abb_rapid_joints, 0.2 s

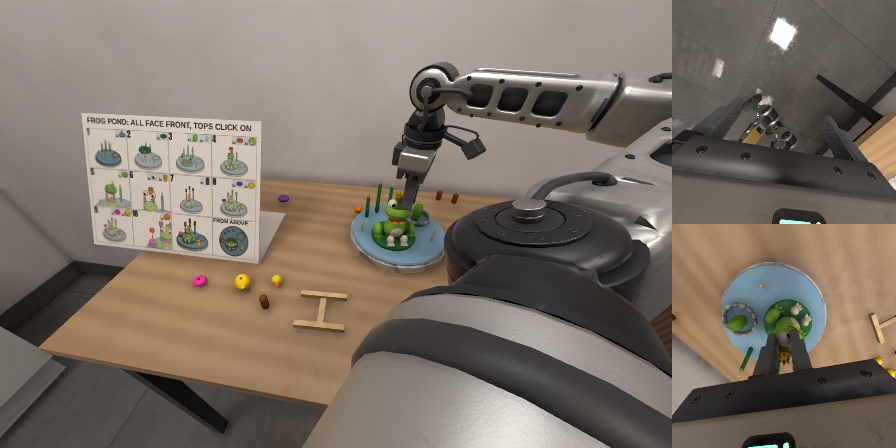R joints 69 120 -65 121 -78 91 -5, 218 -491 132, -1 0 -100, -16 99 0, 18. L joints 100 71 -89 115 -83 98 -91, 380 311 133, 0 0 -100, 70 -71 0, 110. Torso joints 326. Base. Head -53 39. Camera 91 -68 410, 46 -62 -63, -80 -60 0
T_ROB_R: MoveAbsJ [68.7,119.5,-64.7,120.9,-77.9,90.7,-5.3], vmax, fine, tool0;
T_ROB_R: g_MoveTo 17.6;
T_ROB_L: MoveAbsJ [100.1,71.1,-89.4,115.5,-82.8,97.6,-90.6], vmax, fine, tool0;
T_ROB_L: g_MoveTo 110.0;
Set_torso [325.8];
Set_base [0.0,0.0,0.0];
Set_head [-53.1,39.4];

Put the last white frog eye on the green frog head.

T_ROB_R: MoveAbsJ [68.7,119.4,-64.8,121.0,-78.0,90.5,-5.1], vmax, fine, tool0;
T_ROB_R: g_MoveTo 32.7;
Set_head [-53.0,39.4];
